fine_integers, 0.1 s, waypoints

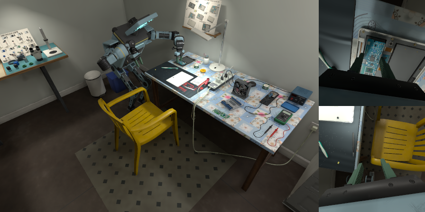R 402 -198 175, 34 7 -94, 19 -98 -1, 50. L 519 293 31, -2 1 -100, 16 99 1, 46. Base. Camera 1619 -1244 1035, -52 54 -66, 76 65 -6
40180,-19759,17455,-30373,-2940,-5474,5045,51937,29320,3067,-2495,-31138,-162,4555,0,0,0

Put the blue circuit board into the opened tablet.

40232,-19812,17483,-30383,-2843,-5500,5045,51899,29387,2596,-2630,-31164,-71,3557,-1,18,-1
